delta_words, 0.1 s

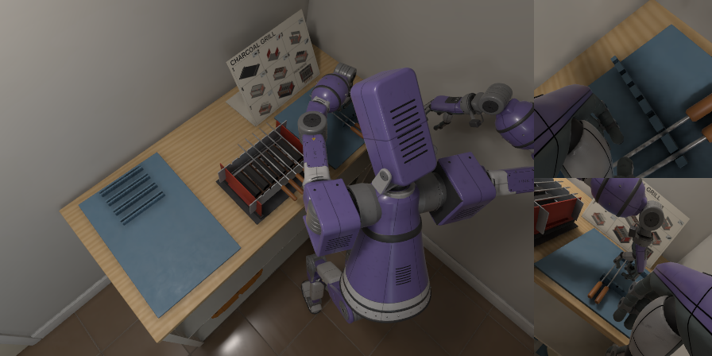R 575 969 714, 0 100 0, -75 0 66, 28, tips 15 25 124, 23 69 125, 6 68 125, -10 40 66. L 327 1171 930, -25 94 -23, -68 -34 -65, 9, tips 18 -30 107, 18 -64 108, 6 -44 74, -10 -40 66. Base. Camera 1222, 1 89 46, 100 -1 0

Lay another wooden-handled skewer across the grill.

R right 0 open 1t500500500i500500500m500500500r500500500 L down 19 close 1t500500500i500500500m500500500r500500500
